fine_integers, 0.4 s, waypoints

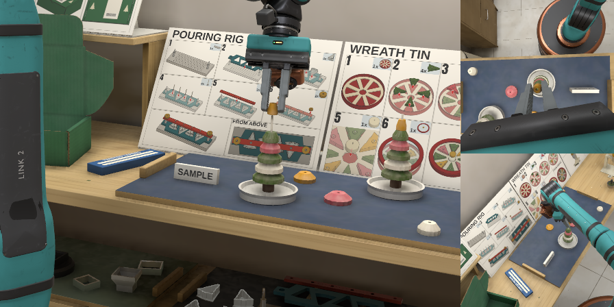R 446 -266 183, -39 -6 -92, -16 99 0, 18. Camera -841 -635 432, 92 32 -25, 34 -94 4
44619,-26560,18305,2180,-27307,469,1816

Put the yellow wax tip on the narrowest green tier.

44577,-26536,15888,2179,-27312,470,1318
